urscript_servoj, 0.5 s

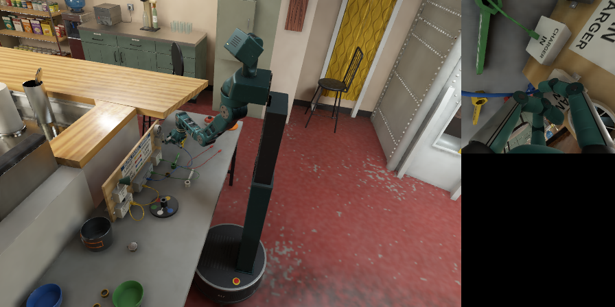R joints 41 30 67 2 -95 -39, 533 -306 140, 67 -2 -74, 74 -3 67, 15, tips 0 29 104, 8 5 145, -8 5 145. Torso joints 754. Base. Camera -65 1150 1269, 9 -79 -61, -98 -18 8
servoj([0.7099, 0.5261, 1.1617, 0.0265, -1.6606, -0.6763])
rq_move(229)
set_thumb([0.000, 0.029, 0.104])
set_index([0.008, 0.005, 0.145])
set_middle([-0.008, 0.005, 0.145])
set_torso([0.754])
set_base([0.000, 0.000, 0.0000])

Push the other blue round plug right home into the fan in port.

servoj([0.7070, 0.5374, 1.1413, 0.0350, -1.6397, -0.6820])
rq_move(254)
set_index([-0.004, -0.003, 0.137])
set_middle([0.004, -0.003, 0.137])
set_base([0.000, 0.000, 0.0002])
